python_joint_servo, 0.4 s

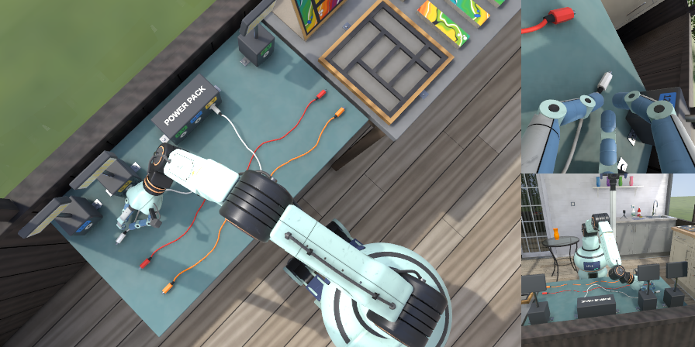R joints -14 59 75 -105 -57 106, 552 357 856, -3 84 -54, 86 29 42, 13, tips 0 -15 146, 13 7 147, -13 7 146. Torso joints 279. Base. Camera 292 104 1914, 10 -10 -99, -69 -73 0
arm.servo_j([-0.239, 1.029, 1.318, -1.828, -0.988, 1.854])
arm.gripper.move(0.013)
arm.move_thumb(0.000, -0.015, 0.146)
arm.move_index(0.013, 0.007, 0.147)
arm.move_middle(-0.013, 0.007, 0.146)
torso.move(0.279)
base.move(0.000, 0.000, 0.000)

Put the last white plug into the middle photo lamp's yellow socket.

arm.servo_j([-0.265, 1.039, 1.312, -1.820, -0.969, 1.862])
arm.gripper.move(0.014)
arm.move_thumb(0.000, -0.014, 0.146)
arm.move_index(0.012, 0.006, 0.147)
arm.move_middle(-0.013, 0.007, 0.147)
